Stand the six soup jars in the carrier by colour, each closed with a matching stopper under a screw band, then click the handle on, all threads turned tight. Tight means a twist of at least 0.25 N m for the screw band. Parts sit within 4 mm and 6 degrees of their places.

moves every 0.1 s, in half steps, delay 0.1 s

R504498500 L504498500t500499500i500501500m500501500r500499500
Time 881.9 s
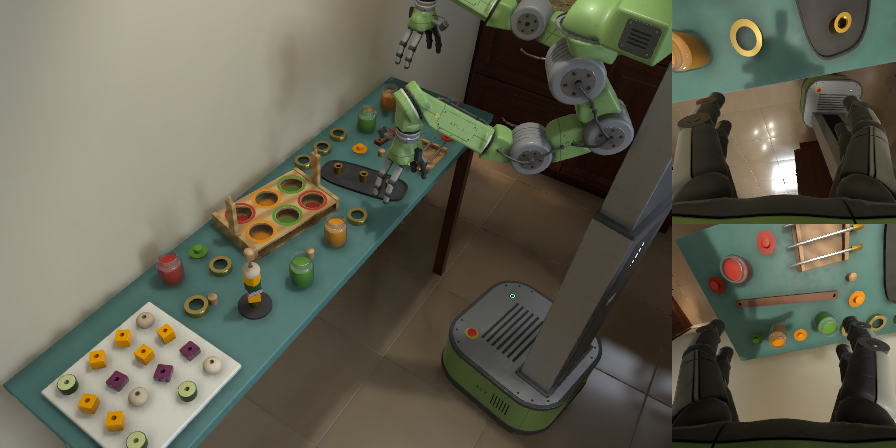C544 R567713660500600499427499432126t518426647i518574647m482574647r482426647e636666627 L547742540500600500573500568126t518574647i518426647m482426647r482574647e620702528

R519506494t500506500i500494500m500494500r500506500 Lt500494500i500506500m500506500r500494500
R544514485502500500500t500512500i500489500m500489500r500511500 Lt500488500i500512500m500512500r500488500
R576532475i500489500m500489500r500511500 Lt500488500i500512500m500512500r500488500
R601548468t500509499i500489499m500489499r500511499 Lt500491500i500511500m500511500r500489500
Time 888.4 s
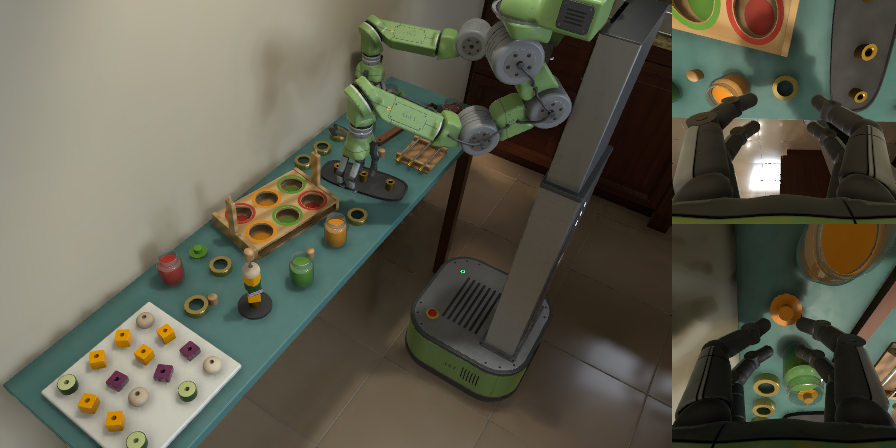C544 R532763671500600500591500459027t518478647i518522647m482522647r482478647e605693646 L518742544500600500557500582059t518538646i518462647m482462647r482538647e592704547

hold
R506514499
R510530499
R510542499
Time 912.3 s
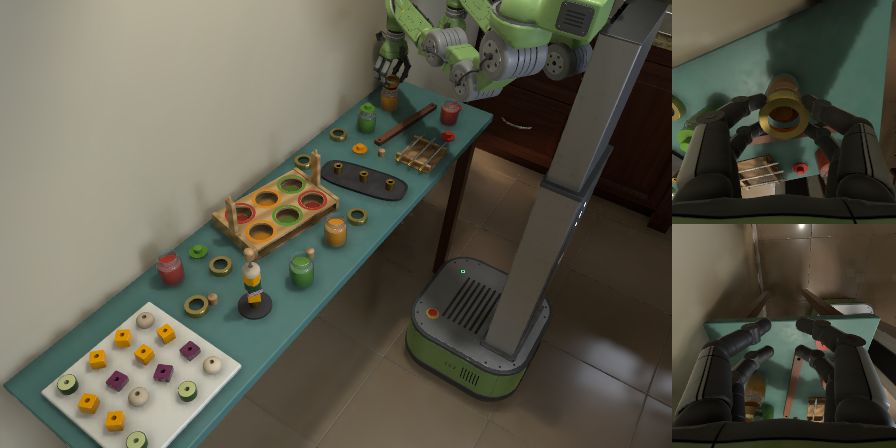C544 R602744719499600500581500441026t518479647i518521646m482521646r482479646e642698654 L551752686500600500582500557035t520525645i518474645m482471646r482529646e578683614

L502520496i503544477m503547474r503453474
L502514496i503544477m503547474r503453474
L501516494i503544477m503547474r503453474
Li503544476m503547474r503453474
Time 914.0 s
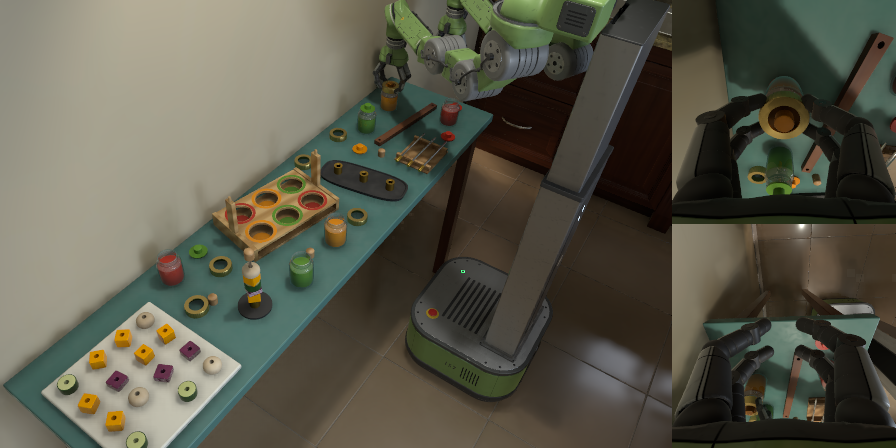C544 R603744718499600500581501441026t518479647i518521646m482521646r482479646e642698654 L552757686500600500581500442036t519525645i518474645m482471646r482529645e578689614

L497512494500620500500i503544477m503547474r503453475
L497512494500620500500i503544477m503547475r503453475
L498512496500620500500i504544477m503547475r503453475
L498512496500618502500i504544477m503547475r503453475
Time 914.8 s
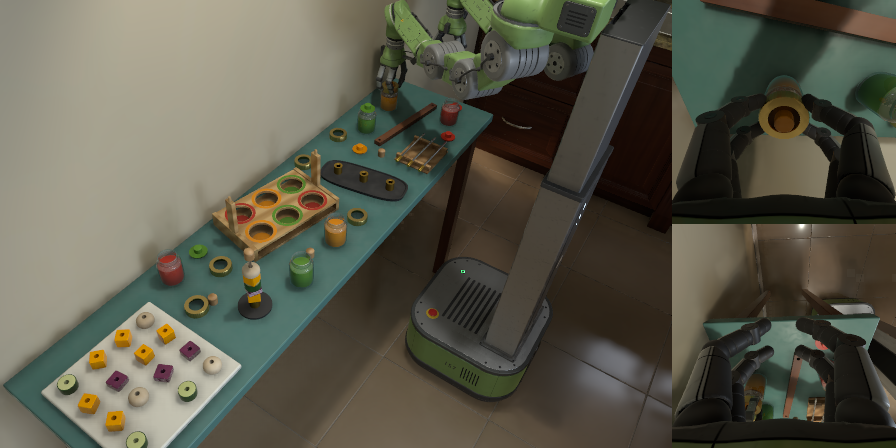C544 R602744718499600500581501441026t518479647i518521646m482521646r482479646e642698654 L551757686500600500435500424036t519525645i518474645m482471646r482529645e578693614

L500512498500620500500i504544477m504547475r504453475
L500512498500620500500i504544477m504547475r504453475
L502512498500618500500i504544477m504547474r504453475
L504512498500618500500i504544477m504547475r504453475
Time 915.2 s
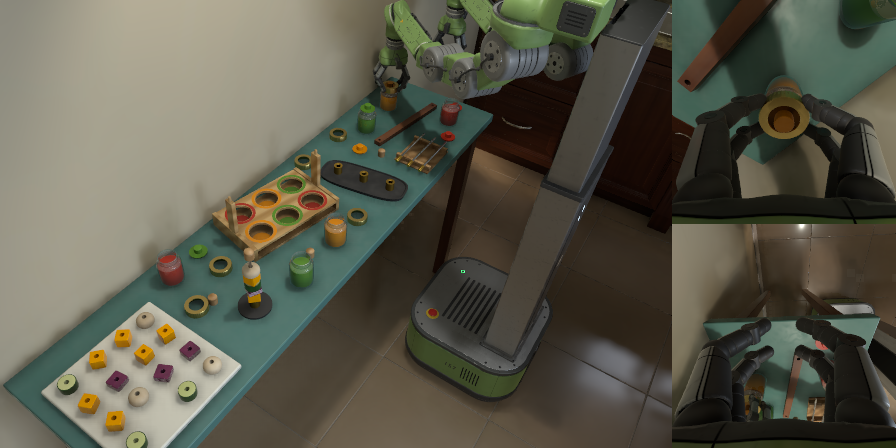C544 R602744718499600500581500441026t518479647i518521646m482521646r482479646e642698654 L551757686499600500400499498036t519526645i518474645m482471646r482529645e578694613

L504512496498620500500i504544477m504547475r504453475
L505512495498620500500i504544477m504547475r504453475
L507512493498620500500i504544477m504547475r504453475
L507512493498620500500i504544477m504547475r504453475
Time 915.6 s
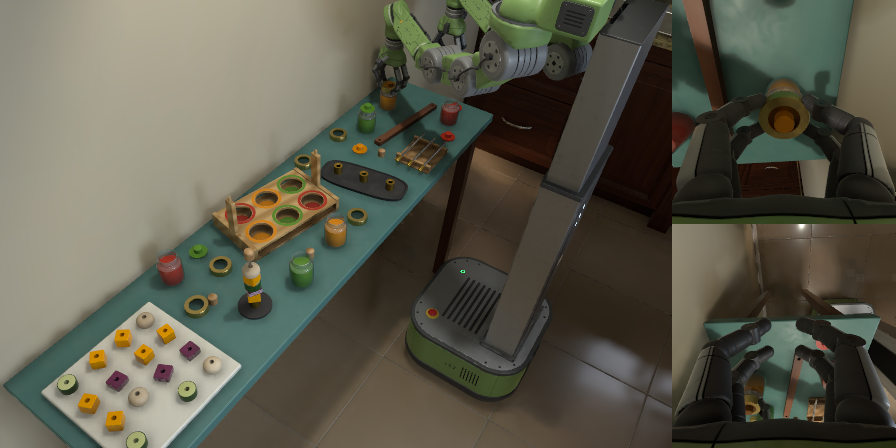C544 R602744719499600500581500441026t518479647i518521646m482521646r482479646e642698654 L550757686499600501431499573036t519526645i518474645m482471646r482529645e577695614

L505514491498614500500i504544477m504547474r504453475
L505514491498584498500i504544477m504547474r504453475
L505512491498550498500i504544477m504547474r504453475
L505514489498530498500i504544477m504547474r504453475
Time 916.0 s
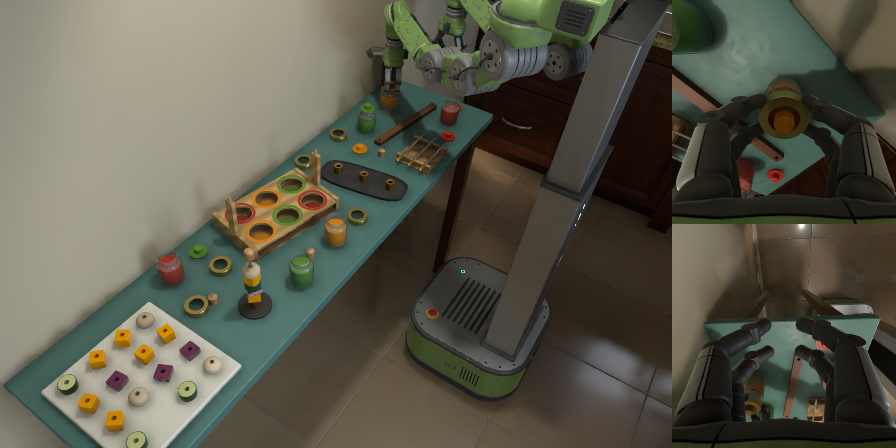C544 R602744719499600500581500441026t518479647i518521646m482521646r482479646e642698654 L551757687499600501498499600036t519526645i518474645m482471646r482529645e578696613

L505514489498524500500i504544477m504547474r504453475
L505512489498524500500i504544477m504547474r504453475
L505514491498522500500i504544477m504547474r504453475
L505514489498518498500i504544477m504547474r504453475
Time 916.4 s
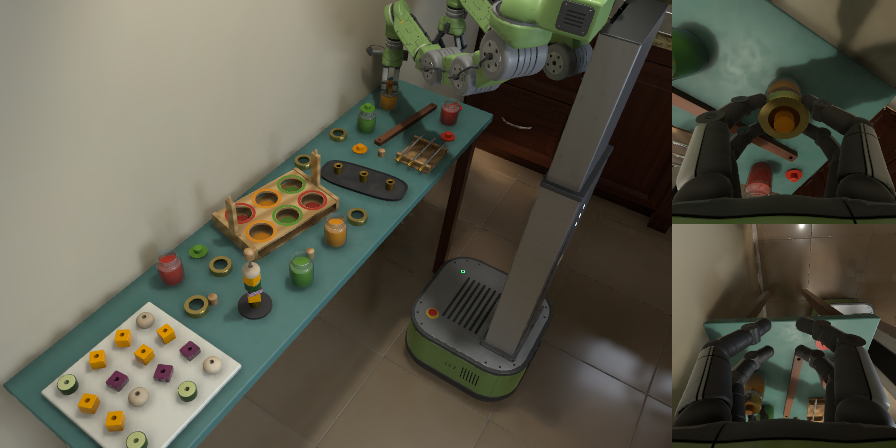C544 R602744719499600500581500441026t518479647i518521646m482521646r482479646e642698654 L551757687499600501517499599036t519526645i518474645m482471646r482529645e578697613

L505512489i504544477m504547474r504453475
Li504544477m504547474r504453475
L505512489498502500500i505544477m504547474r504453475
Li505544477m504547474r504453475
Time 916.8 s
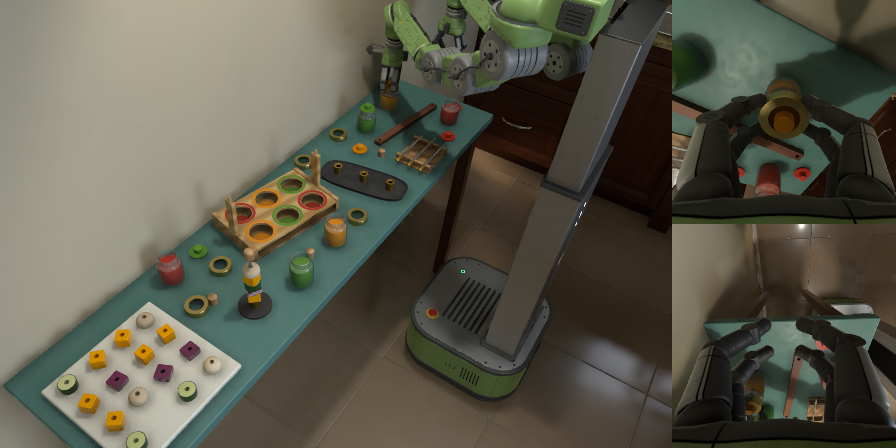C544 R602744719499600500581500441026t518479647i518521646m482521646r482479646e642698654 L551757687500600501525499597036t519526645i518474645m482471645r482529645e578697613

Li505544477m504547474r504453475
L503510490i505544477m504547474r505453475
L501498494i505544477m505547474r505453475
L500488496496494498500i505544477m505547474r505453475
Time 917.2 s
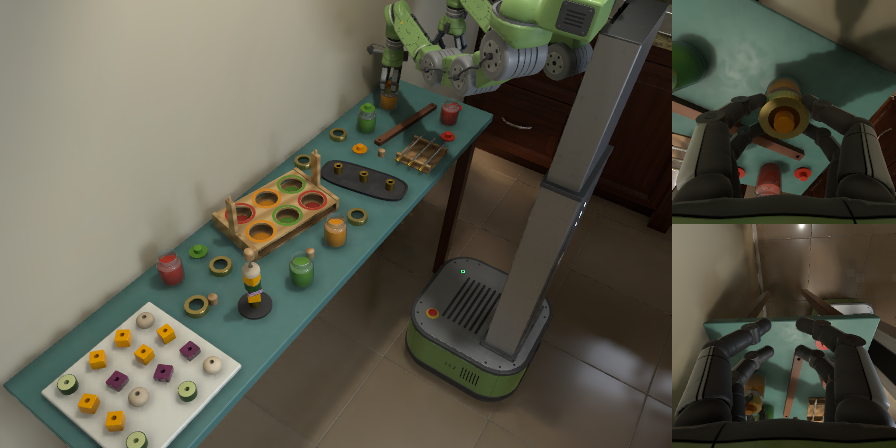C544 R602744719499600500581500441026t518479647i518521646m482521646r482479646e642698654 L551757687499600501525499597036t519526645i518474645m482471646r482529645e578697613

L500486498498466498500i505544477m505547474r505453475
L500486498500434500500i505544477m505547474r505453475
L502492496500408500500i505544477m505547474r505453475
L502494496500394502500i505544477m505547474r505453475
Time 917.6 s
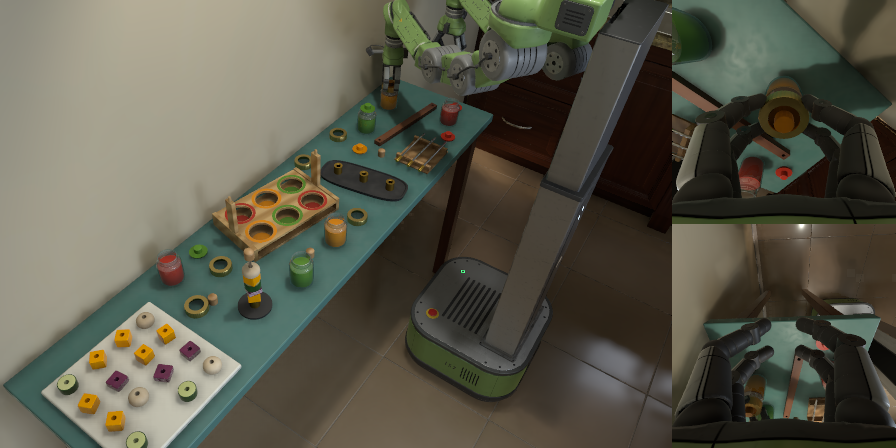C544 R602744719500600500581500441026t518479647i518521646m482521646r482479646e642698654 L551756687500600500494500600036t519526645i518474645m482471646r482529646e577696614

L502498496500388500500i505544477m505547474r505453475
L502498498502386500500i505544477m505547474r505453475
L500496498502386500500i505544477m505547474r505453475
L500496496500388500500i505544477m505547474r505453475
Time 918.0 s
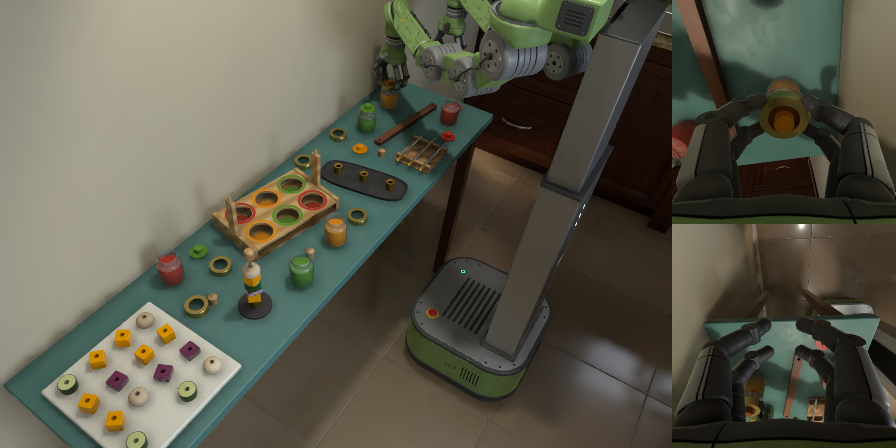C544 R602744719499600500581500441026t518479647i518521646m482521646r482479646e642698654 L551756687500600500425500566036t519526645i518474645m482471646r482529646e578694614

L500496496500388500500i505544476m505547474r505453474
L502496496500386500500i505544476m505547474r505453474
L502496496500386500500i505544477m505547474r505453475
L502496498500386500500i505544477m505547474r505453475
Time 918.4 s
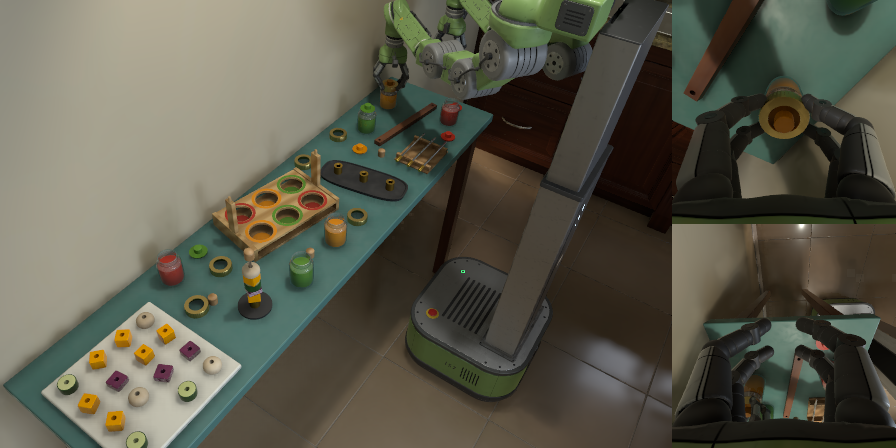C544 R602744719499600500581500441026t518479647i518521646m482521646r482479646e642698654 L551756687500600500400500492036t519526645i518474645m482471646r482529646e578692614

L502496496500386500500i505544477m505547474r505453475
L502496496502386500500i505544476m505547474r505453474
L502496496502386500500i505544476m505547474r505453474
L502498496500386500500i505544476m505547474r505453474
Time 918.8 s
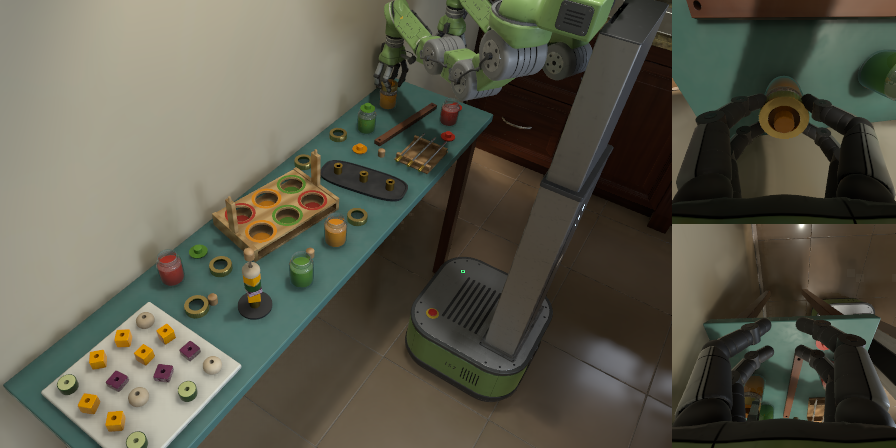C544 R602744719499600500581500441026t518479647i518521646m482521646r482479646e642698654 L551756687500600500437500422036t519526645i518474645m482471646r482529646e578689614

L500496498500386500500i505544477m505547474r505453474
L500496498502390500500i505544477m505547474r505453474
L502498496502402500500i505544477m505547474r505453474
L501506494500420500500i506544476m505547474r505453474
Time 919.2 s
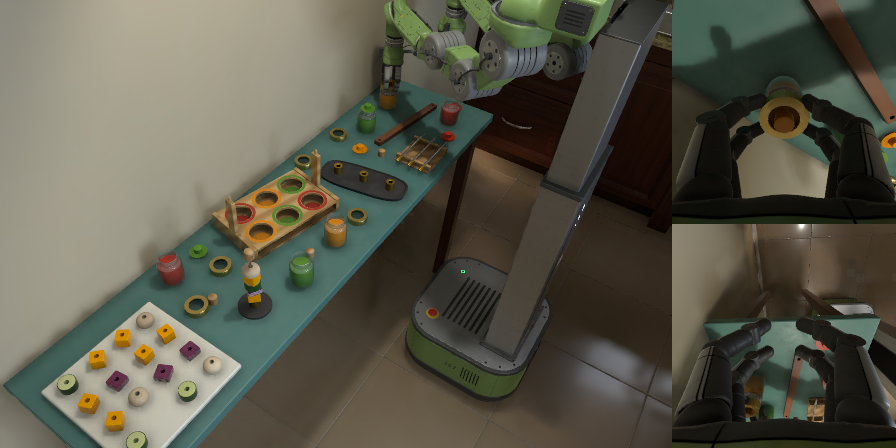C544 R602744719499600500581500441026t518479647i518521646m482521646r482479646e642698654 L551756687500600500511500401036t519526645i518474645m482471646r482529646e577685614

L501516494500454500500i506544476m505547474r505453474
L501524494500482500500i506544477m505547474r505453474
L503534490i506544477m505547474r505453475
L505544487i506544477m505547474r506453475
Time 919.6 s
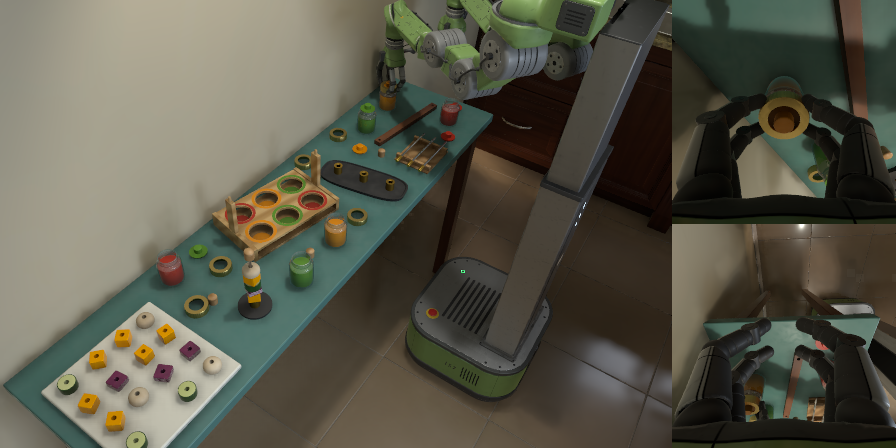C544 R602744718499600500581501441026t518479647i518521646m482521646r482479646e642698654 L551757687499600500539501408036t519525645i518474645m482471645r482529645e577684615

L505546487t499470486i500544476m500547476r500453476
L505546489498502498500
hold
hold
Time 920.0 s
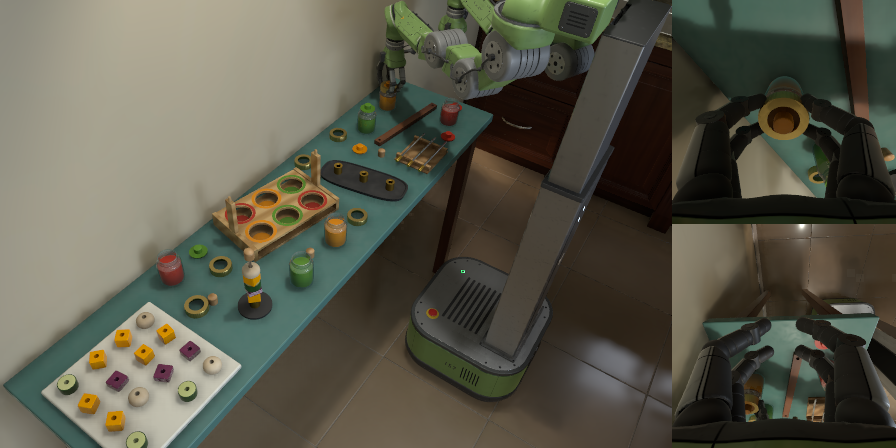C544 R603744718499600500581501441026t518479647i518521646m482521646r482479646e642698654 L551758687499600502539502408035t520525644i518474645m482471645r482529645e577684615

L505544489496532498500
L505544489496566498500
L505546489496594498500
L505546489496606498500
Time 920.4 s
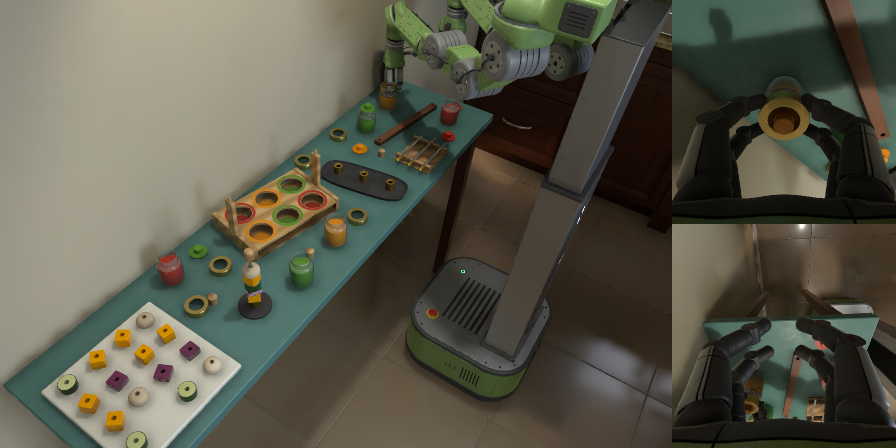C544 R603744718499600500581501441026t518479647i518521646m482521646r482479646e642698654 L551758687499600502511502401035t520525644i518474645m482472645r482529645e577685615

L505546489496614498500
L505546489496616498500
L503546490496618498500
L503546490496618498500
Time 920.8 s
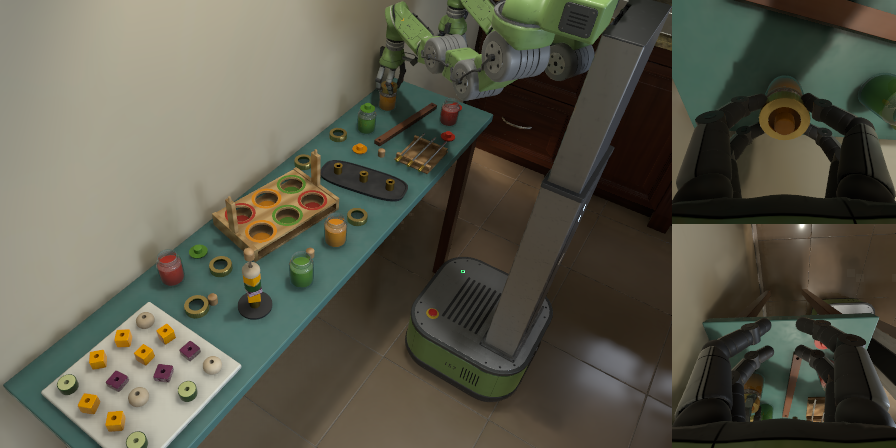C544 R603744718499600500581501441026t518479647i518521646m482521646r482479646e642698654 L551758687498600502438500422035t520525644i518475644m482472645r482530645e577688614

L505546491496616498500
L505546491496616498500
L505546491494616499500
L505546491494616499500
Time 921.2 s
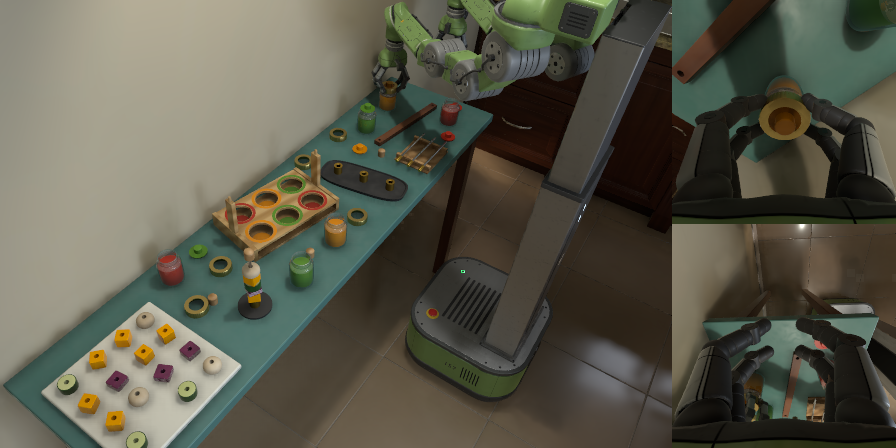C544 R603744718499600500581501441026t518479647i518521646m482521646r482479646e642698654 L550758686499600502400499491035t520525644i518474644m482472645r482530645e577691614

L507546491496616498500
L507546491496618498500
L507546491496618500500
L509546491496618500500
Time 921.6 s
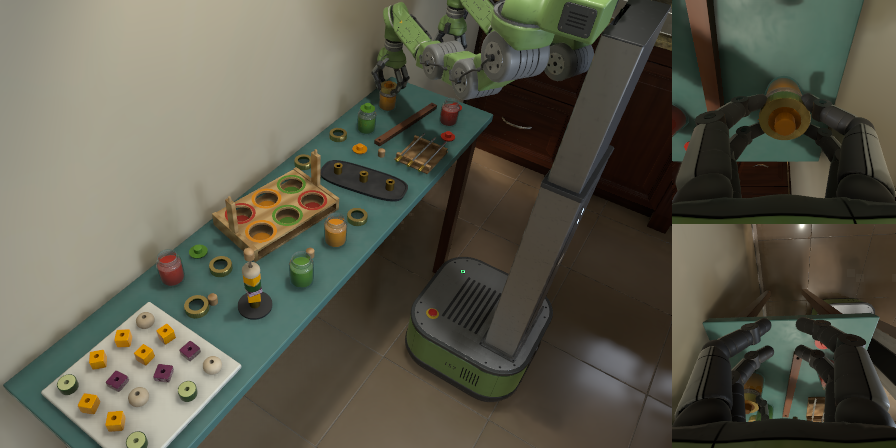C544 R603744718499600500581501441026t518479647i518521646m482521646r482479646e642698654 L550758687500600502424498565035t520525644i518474644m482472645r482529645e577692614

L509546491496616500500
L507546489494612501500
L506546485494584501500
L504546481494554501500
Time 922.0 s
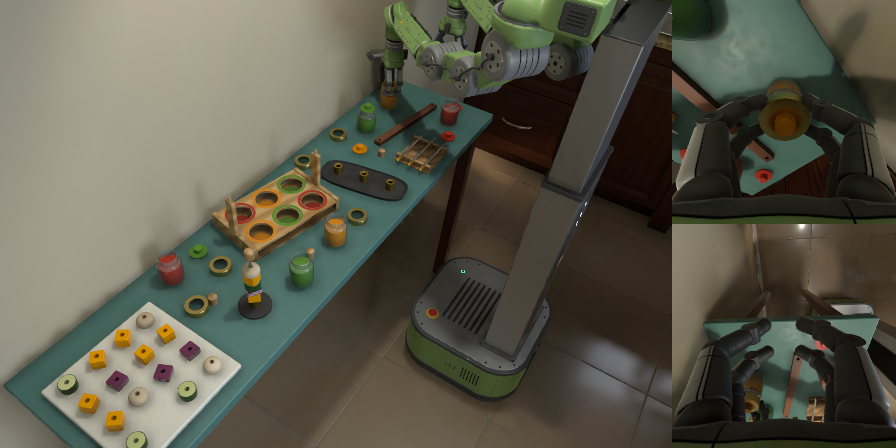C544 R603744718499600500581501441026t518479647i518521646m482521646r482479646e642698654 L551758688500600502490498599034t521525644i518475644m482472644r482530645e577693614

L504546479494536499500
L504546479494532499500
L502546482496528500500
L496500500500494500500
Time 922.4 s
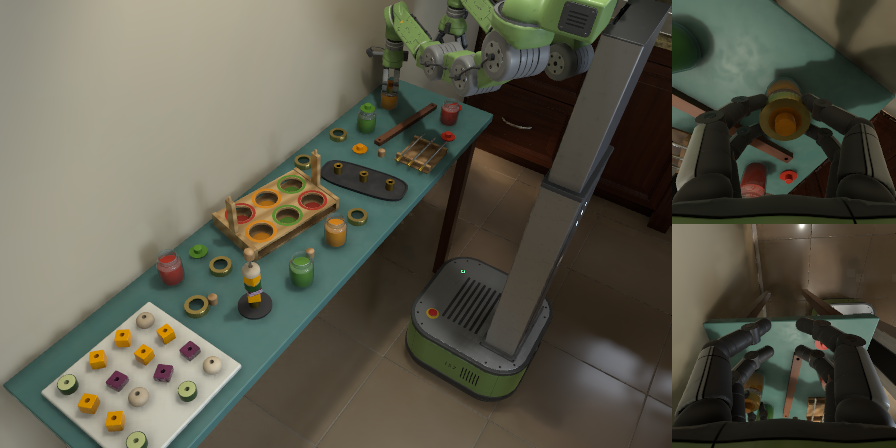C544 R603744718499600500581501441026t518479647i518521646m482521646r482479646e642698654 L551758688500600502513498599034t521525644i518475644m482472644r482530645e577694614

hold
L496502500
hold
hold
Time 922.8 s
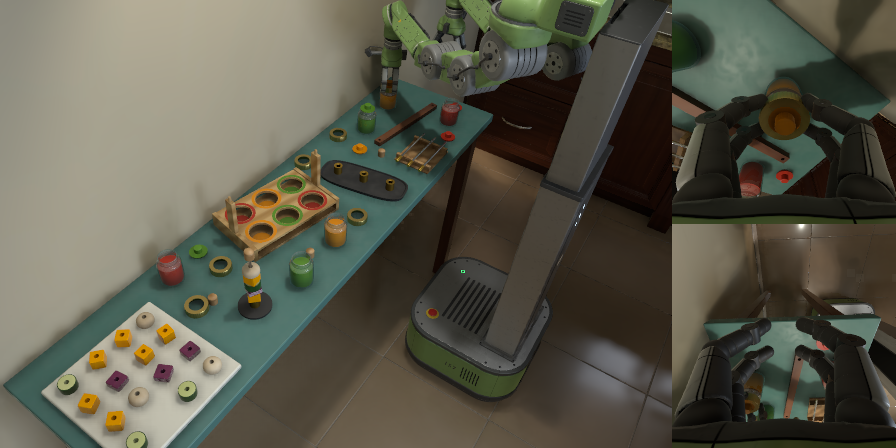C544 R602745719500600500581500441026t518479647i518521646m482521646r482479646e642698654 L550758689500600502507498600034t520525644i518475644m482472645r482530645e577693614

L500472482498496502500
L492442469496490502500
L477414456498482500500
L463410444498478500500
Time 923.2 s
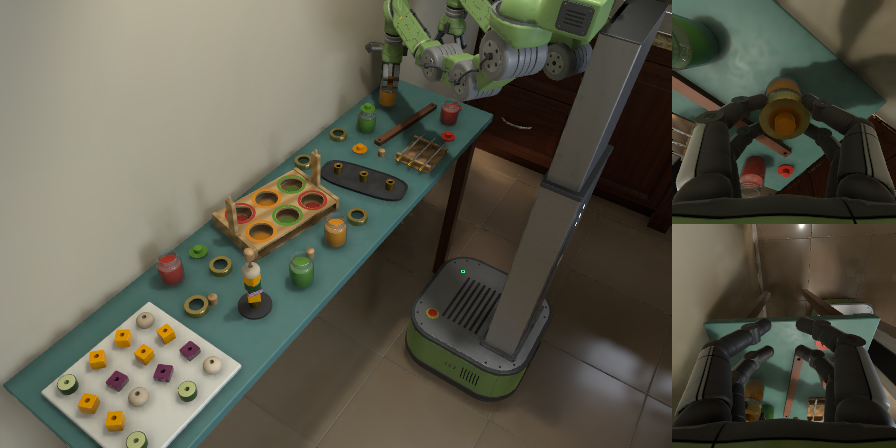C544 R602744719499600500581500441026t518479647i518521646m482521646r482479646e642698654 L549751685499600501502499600034t520525644i518475644m482472645r482530645e577694613

L450406433498474500500
L439408425500472500500
L428416416500470500500
L423430408498468500500
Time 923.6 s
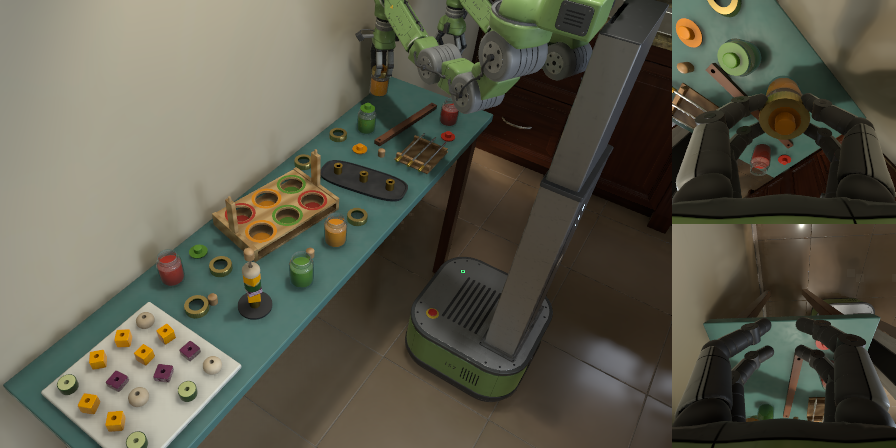C544 R602744719499600500581500441026t518479647i518521646m482521646r482479646e642698654 L538733672499600501483499599034t520525644i518475644m482472645r482530645e574691605

L418444403498466498500
L415456397500466498500
L414470389500464500500
L414484383498462500500
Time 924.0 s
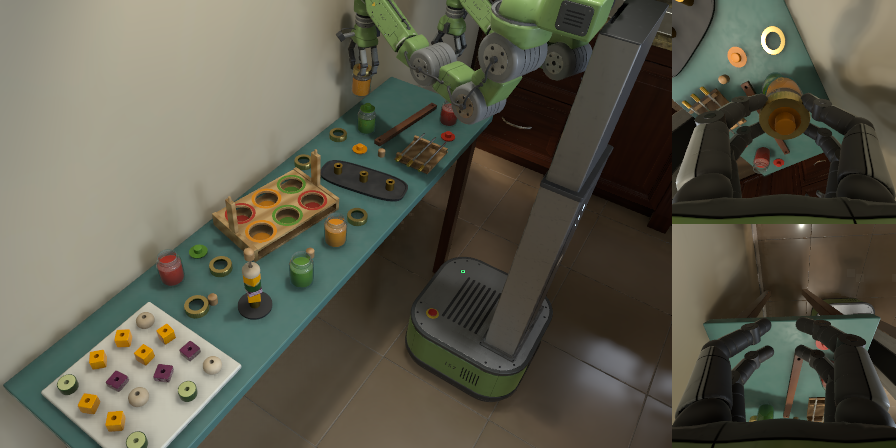C544 R602744719499600500581500441026t518479647i518521646m482521646r482479646e642698654 L522723652500600501460499592034t520525644i518475644m482472645r482530645e567685595

L415496381498462500500
L417502379500462500500
L419508377500460500500
L419512375498458500500
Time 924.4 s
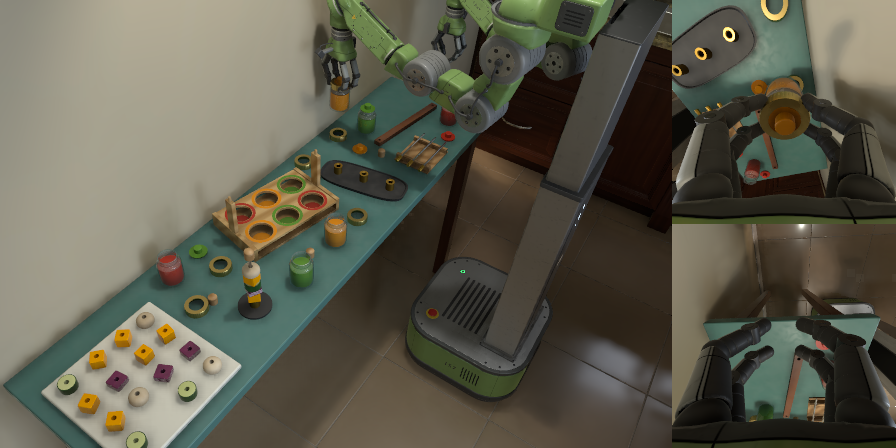C544 R602744719499600500581500441026t518479647i518521646m482521646r482479646e643698654 L504723628500600501437499577034t520525644i518475644m482472645r482530645e562685583

L421516374498458500500
L423520376498458502500
L423522376500458502500
L423522376500456502500
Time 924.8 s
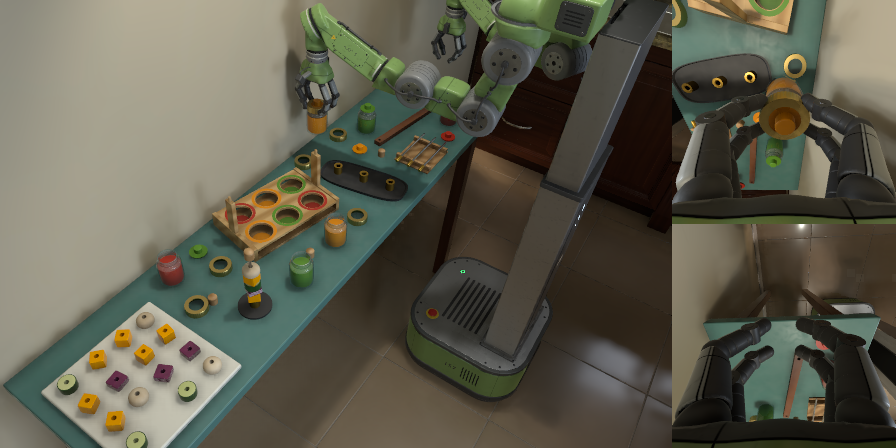C544 R602744719499600500581500441026t518479647i518521646m482521646r482479646e643698654 L488727603500600500416500555034t520525644i518475644m482472645r482530645e555687572

L425522378500456500500
L427522380498458500500
L430522383498460502500
L432522389498460502500
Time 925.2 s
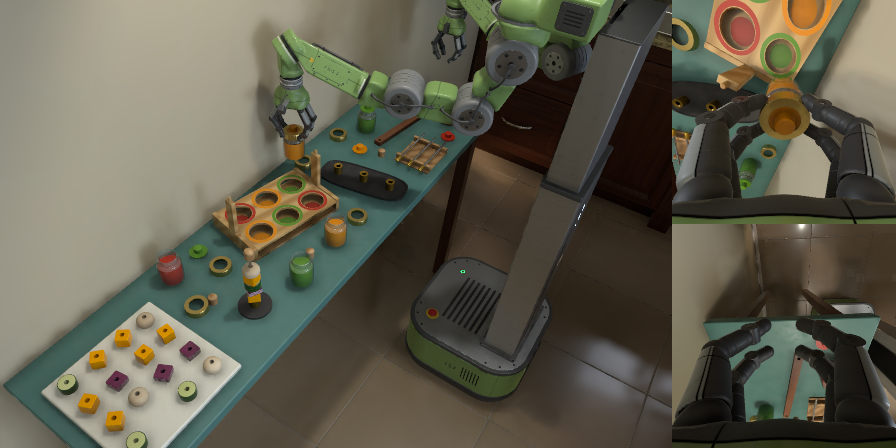C544 R602744718499600500581500441026t518479647i518521646m482521646r482479646e642698654 L472733578501600500404501527034t520525644i518475644m482472645r482530645e546688562

L437522397500462502500
L445522406500466502500
L455522423498472502500
L465520440498478502500
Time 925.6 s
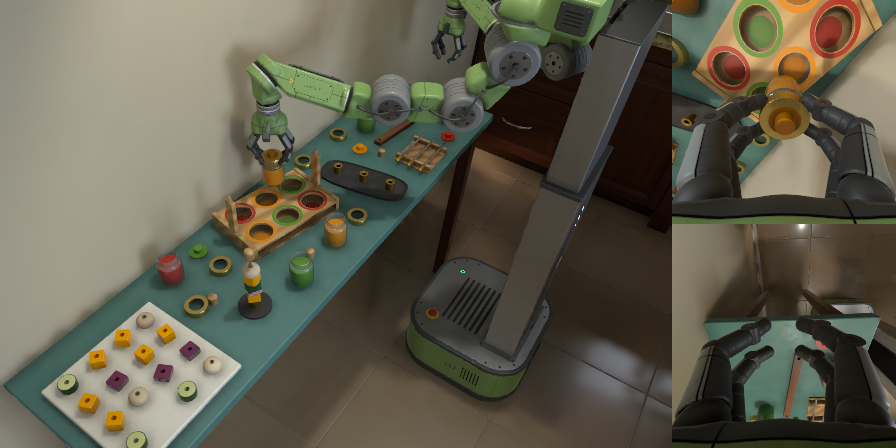C544 R602744718500600500581500441026t518479647i518521646m482521646r482479646e643698654 L459738557501600501400501501034t520525644i518475644m482472645r482530645e537687553

L480516466498486504500
L495514491
L502508504
hold
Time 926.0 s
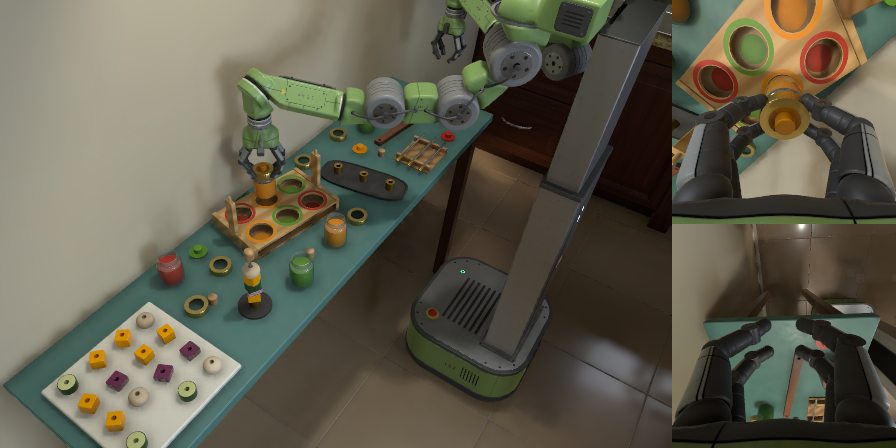C544 R602744718500600500581500441026t518479647i518521646m482521646r482479646e642698654 L455743551500600500400500493034t520525644i518475644m482472645r482530645e533686549

Le496474500
L504496502500500500500
hold
hold
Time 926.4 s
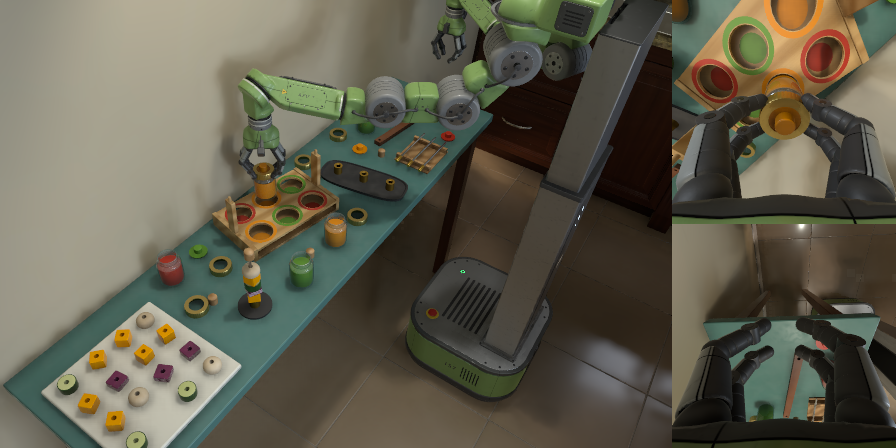C544 R602744718500600500581500441026t518479647i518521646m482521646r482479646e642698654 L456743551500600500400500493034t520525644i518475644m482472645r482530645e533686549

hold
hold
L502494502
L502492504
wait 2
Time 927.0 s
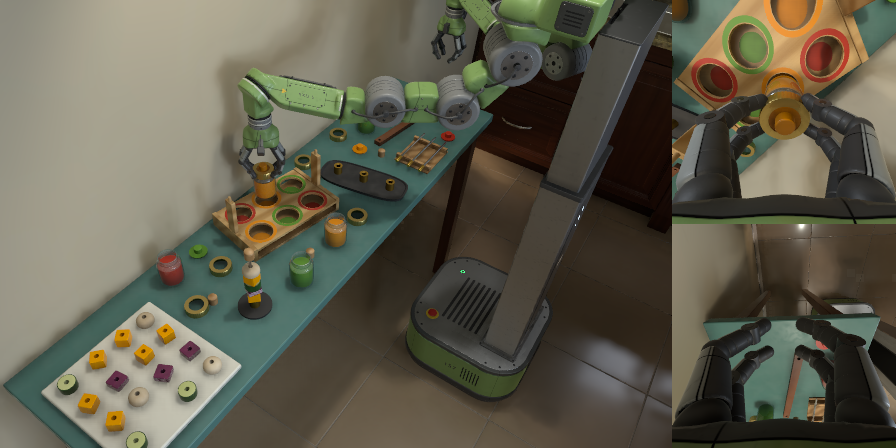C544 R602744718500600500581500441026t518479647i518521646m482521646r482479646e642698654 L455742552500600500400500493034t520525644i518475644m482472645r482530645e533686549

hold
L508506503
L511516505
Re498502502 L509528505500500498500t498471488i500543478m500546475e500498504
L504536502e496500502
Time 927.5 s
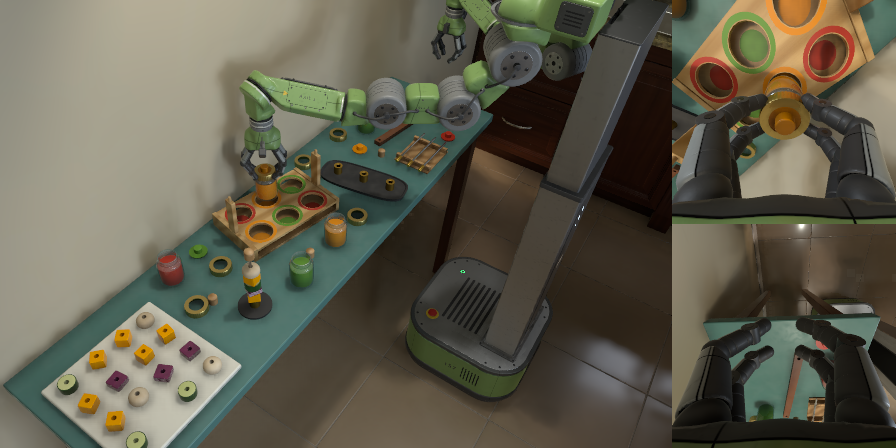C544 R602744718500600500581500441026t518479647i518521646m482521646r482479646e642698654 L456745552500600500400500493034t520525644i518475644m482472645r482530645e534687550

L502542500500500500500e498508502
L504542500
L504532502
L504518502
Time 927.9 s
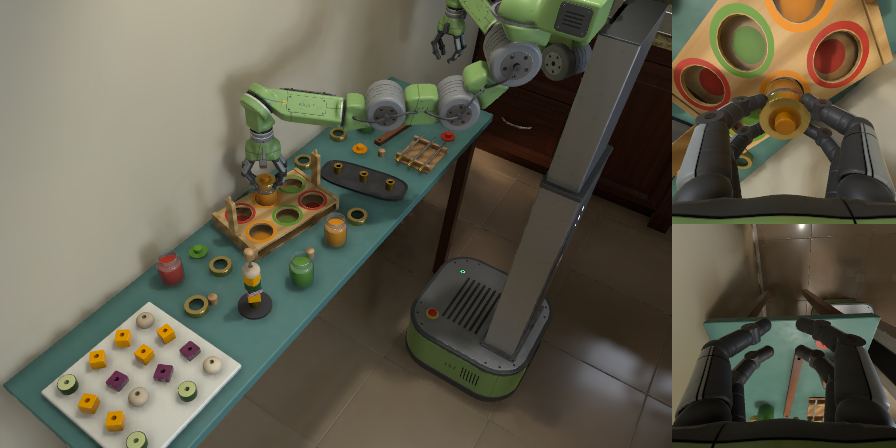C544 R602744718500600500581500441026t518479647i518521646m482521646r482479646e642698654 L456754552500600500400500493035t520525645i518475645m482472645r482530645e533688550

hold
hold
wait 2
L504502502t499484495i500524492m500526491r500473492
Lt500501500i500501500m500501500r500499500
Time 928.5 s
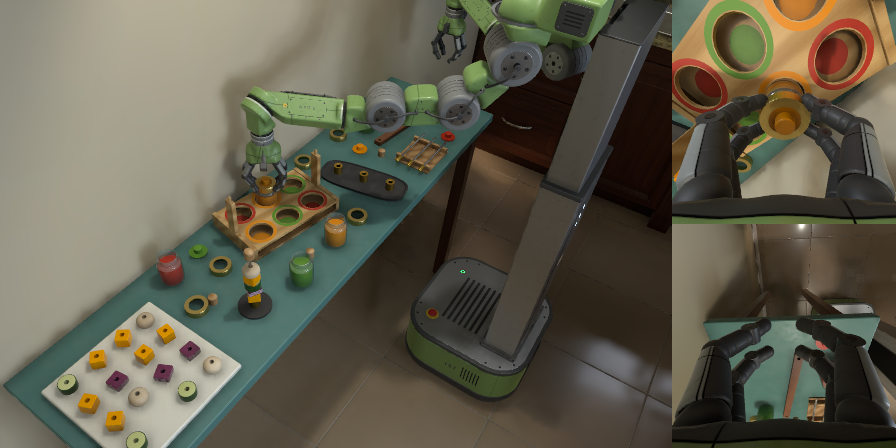C544 R602744718500600500581500441026t518479647i518521646m482521646r482479646e642698654 L456756552500600500400500493035t520525645i518475645m482472645r482530645e534690550

Li500499500m500499500r500501500
Lt500501500i500499500m500499500r500501500
Lt500501500i500499500m500499500r500501500
Lt500502500i500498500m500498500r500501500
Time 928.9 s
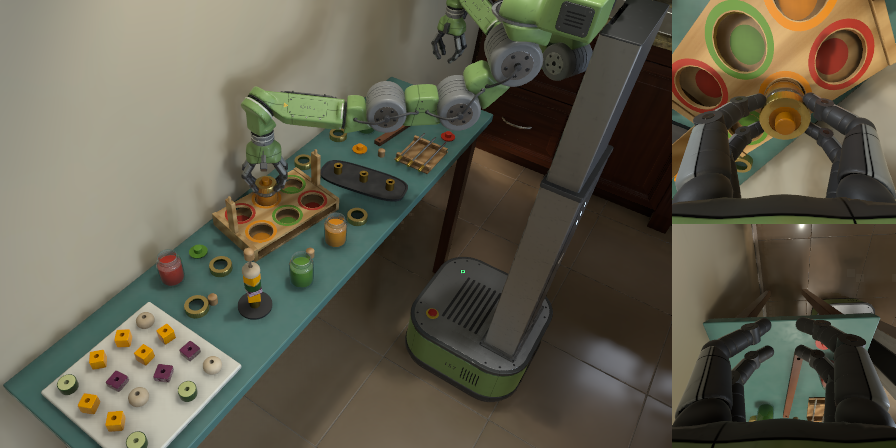C544 R602744718499600500581500441026t518479647i518521646m482521646r482479646e642698654 L456756552500600500400500493039t521528645i518473645m482470646r482533646e534690550

L504500502t499509501i500491501m500493501r500507501
Lt498511501i500489501m500491501r500508501
Lt498511501i500488501m500494501r500506501
Lt498504501i500495501m500498500r500501500
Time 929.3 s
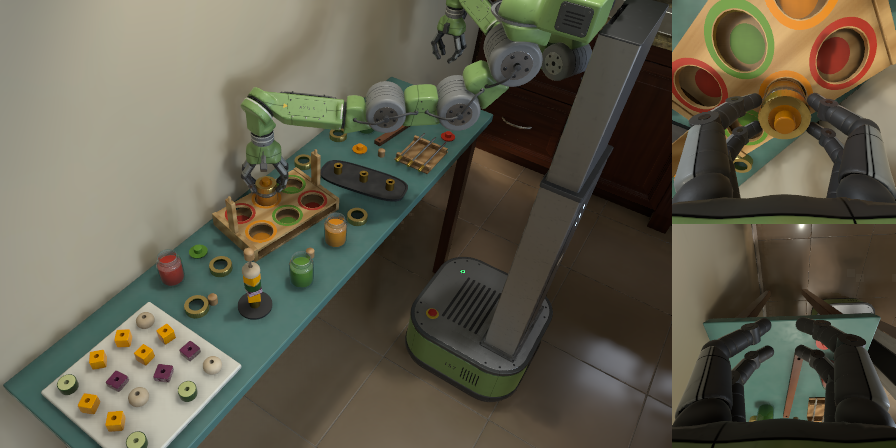C544 R602744718500600500581500441026t518479647i518521646m482521646r482479646e642698654 L456756553500600500400500493054t520535646i518466646m482464646r482538646e534690550

Lt499500500i500499500r500498500
Lt500498500i500502500r500498500
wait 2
L502484500
L502460500
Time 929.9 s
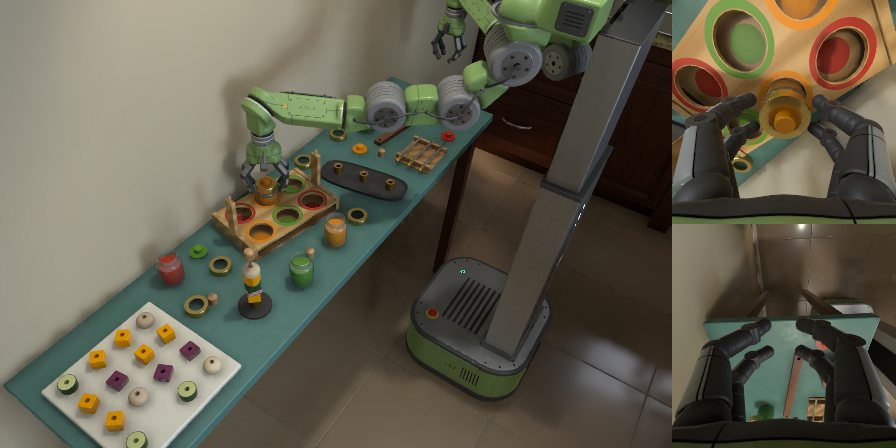C544 R602744718500600500581500441026t518479647i518521646m482521646r482479646e642698654 L456756553500600500400500493061t519538646i518461646m482462646r482538647e534690550

L510436513500494500500
L523426538500486500500
L534440568500478500500
L545468591500470500500
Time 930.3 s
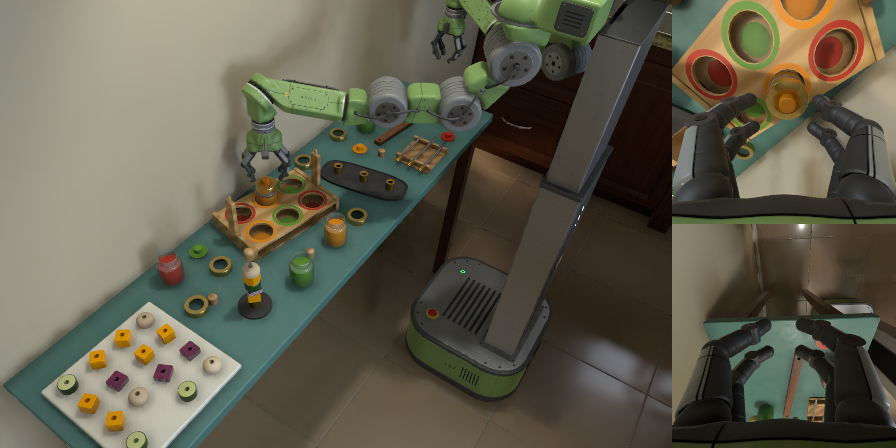C544 R602744718500600500581500441026t518479647i518521646m482521646r482479646e642698654 L458745556500600500401500488061t519538646i518462646m482462646r482538647e535686551

L550500603500464498500
L551520605500462498500
L548532603500464498500
L548540599502466500500
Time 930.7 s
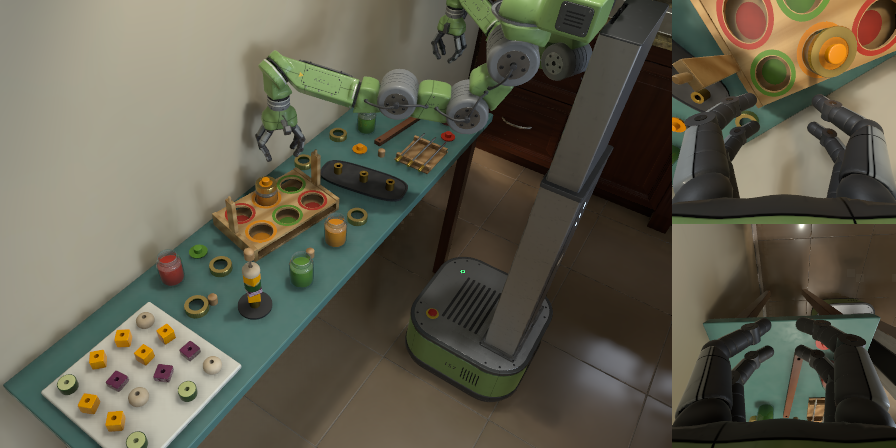C544 R602744718500600500581500441026t518479647i518521646m482521646r482479646e642698654 L467743575500600499406499465061t519538646i518462646m482462646r482538647e542687560

L548546595502466500500
L545554589502466500500
L539560578502472500500
L531560561502478500500
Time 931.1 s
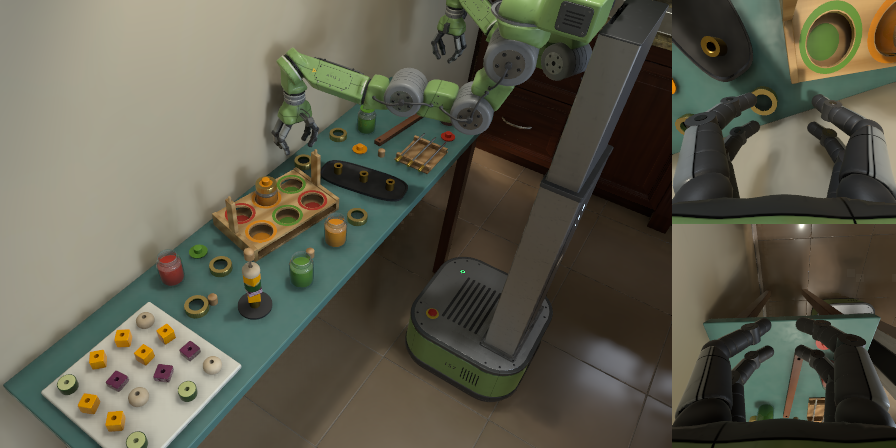C544 R602744718500600500581500441026t518479647i518521646m482521646r482479646e642698654 L476753595500600500417500444061t519538646i518462646m482462646r482538647e548690568

L519548538502486500500
L510532517
L504518504500498502500
L502508498
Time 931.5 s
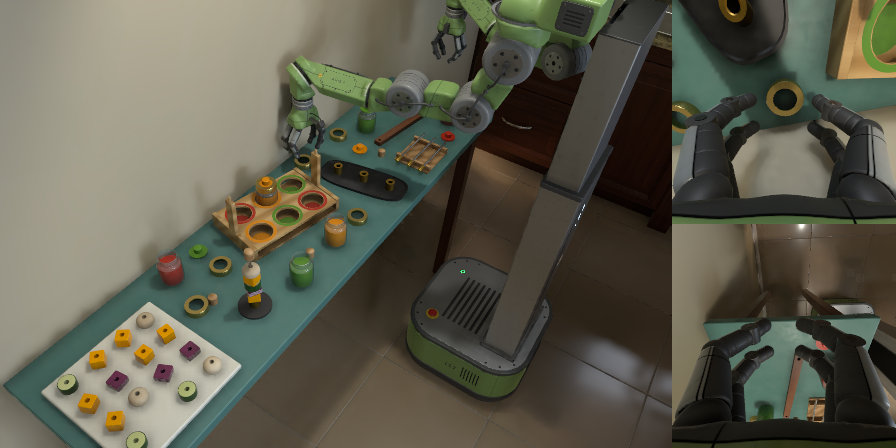C544 R602744719500600500581500441026t518479647i518521646m482521646r482479646e642698654 L480763605500600500424500435061t519538646i518462646m482462646r482538647e550694572

hold
hold
L502498500
hold
hold
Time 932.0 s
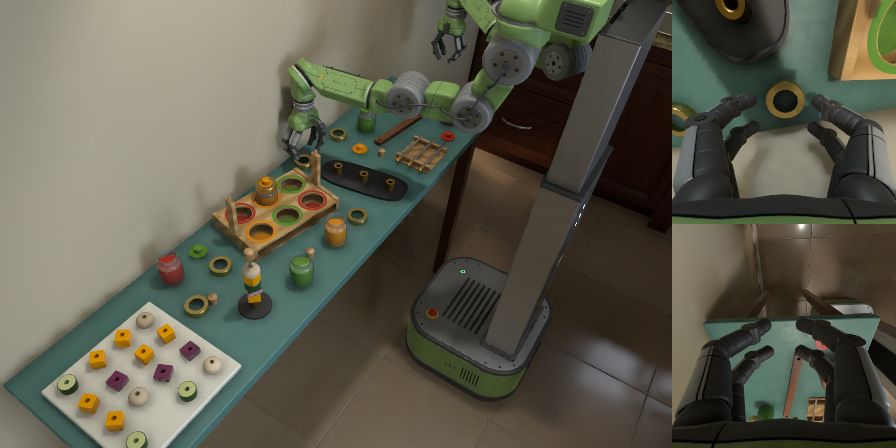C544 R602744719499600500581500441026t518479647i518521646m482521646r482479646e642698654 L480764605499600500424499435061t519538646i518462646m482462646r482538647e550695572

hold
hold
L502500496
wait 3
L500514496
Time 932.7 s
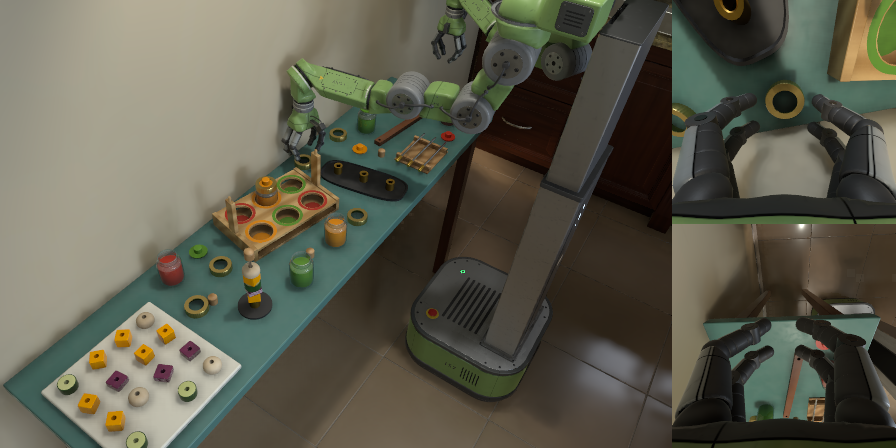C544 R602744718500600500581500441026t518479647i518521646m482521646r482479646e642698654 L480765604499600500424500435061t519538646i518462646m482462646r482538647e550695572

L499530494502500498500
L501542494
L502542496
L502532498
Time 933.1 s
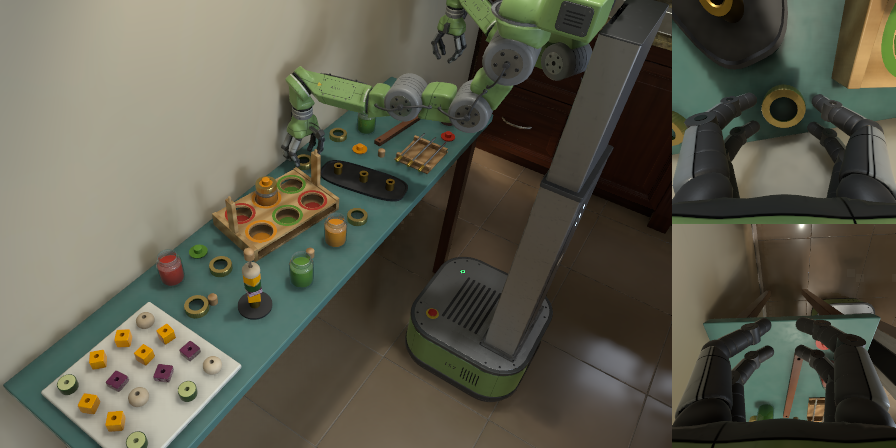C544 R602744719499600500581500441026t518479647i518521646m482521646r482479646e642698654 L480771604501600500424501434061t519538646i518462646m482462646r482538647e549696572

L502518500
hold
hold
L502498498
